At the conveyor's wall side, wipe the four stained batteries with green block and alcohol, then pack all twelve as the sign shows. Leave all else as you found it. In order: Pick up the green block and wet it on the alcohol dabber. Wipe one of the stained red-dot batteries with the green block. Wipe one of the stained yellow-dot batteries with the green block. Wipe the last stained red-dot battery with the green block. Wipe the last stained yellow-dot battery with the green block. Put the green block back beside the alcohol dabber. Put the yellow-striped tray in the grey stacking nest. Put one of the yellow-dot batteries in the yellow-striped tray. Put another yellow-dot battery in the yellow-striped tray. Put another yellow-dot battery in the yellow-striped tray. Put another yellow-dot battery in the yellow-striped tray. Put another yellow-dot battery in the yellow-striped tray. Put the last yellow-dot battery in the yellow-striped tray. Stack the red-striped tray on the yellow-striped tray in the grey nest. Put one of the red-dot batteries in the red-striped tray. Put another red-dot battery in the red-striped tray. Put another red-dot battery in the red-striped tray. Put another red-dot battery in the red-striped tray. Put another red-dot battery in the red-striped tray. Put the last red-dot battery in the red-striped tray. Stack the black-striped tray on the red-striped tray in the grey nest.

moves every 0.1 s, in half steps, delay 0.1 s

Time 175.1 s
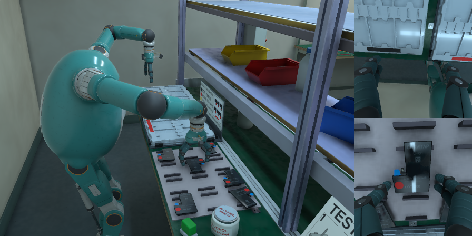C524 R522677527498600499403498475091t500445645i512554647m488554647e482592470 L463629677500600500523500403126t500576646i512426647m488426647e401573720

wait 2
R498500501t500507500i500496500m500496500
R497500499
R497500499i500496500m500496500
R497500499t500502500i500496500m500496500
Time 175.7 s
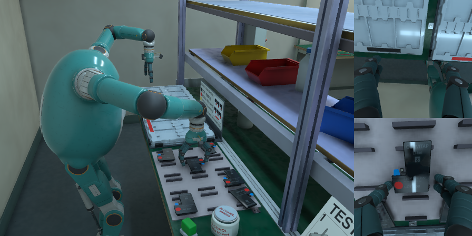C524 R522677527498600499403498475084t500450645i512551647m488551647e482592470 L463629677500600500523500403126t500576646i512426647m488426647e401573720

Ri500496500m500496500
Rt500496500i500496500m500495500
Ri500495500m500495500
Ri500495500m500495500
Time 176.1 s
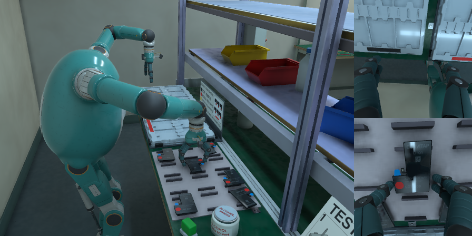C524 R522677527498600499403498475079t500451645i512547647m488547647e482592469 L463629677500600500523500403126t500576646i512426647m488426647e401573720

Ri500495500m500495500
R500496500i500495500m500495500
R500484500i500495500m500500499
R501468502i500495500m500501500
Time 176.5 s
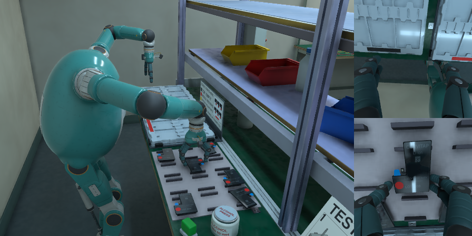C524 R521677527498600499403498475077t500448645i512542647m488542647e482591469 L463629677500600500523500403126t500576646i512426647m488426647e401573720

R499456503i500495500
R497450510498504501500i500495500
R498462533500526500500i500495500
R498478563501552502500i500495500e532498533
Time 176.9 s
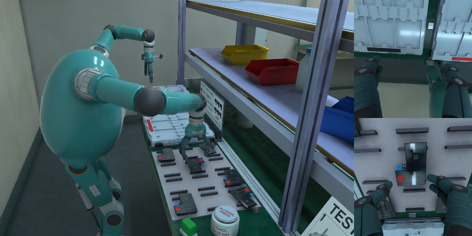C524 R521669528498600499403498476075t500447645i512536647m488543647e481588469 L463629677500600500523500403126t500576646i512426647m488426647e401573720

R498492589500574500500i500495500e548506552
R498498608500588500500i500495500e556516567
R497500615500594500500i500494500e555520577
R496500617500596500500i500494500
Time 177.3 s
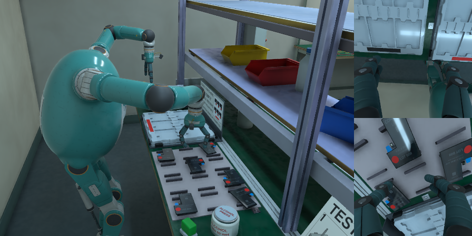C524 R521666545498600500403498526072t500447645i512531647m488543647e490589479 L463629677500600500523500403126t500576646i512426647m488426647e401573720

R496500617502596499500i500494500
R496502617502596499500i500494500
R498500617501596497500i500494500
R496500617501598497500i500494500e531510602
